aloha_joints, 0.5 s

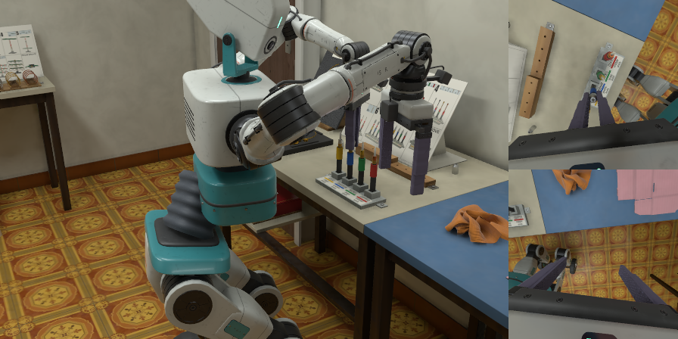R joints 13 118 12 111 126 -102 25, 306 -405 242, 0 0 -100, 0 -100 0, 128. L joints 125 21 -109 103 -59 79 27, 401 58 137, 0 0 -100, -72 -70 0, 18. Torso joints 194. Base. Camera -241 -1393 718, 22 90 -39, 97 -24 -2
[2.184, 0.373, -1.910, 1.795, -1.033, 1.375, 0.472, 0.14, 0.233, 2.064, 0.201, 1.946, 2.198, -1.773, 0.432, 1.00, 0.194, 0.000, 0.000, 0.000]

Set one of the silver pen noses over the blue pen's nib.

[2.128, 0.390, -1.853, 1.802, -1.081, 1.413, 0.055, 0.00, 0.234, 2.063, 0.199, 1.948, 2.196, -1.772, 0.433, 1.00, 0.195, 0.000, 0.000, 0.000]
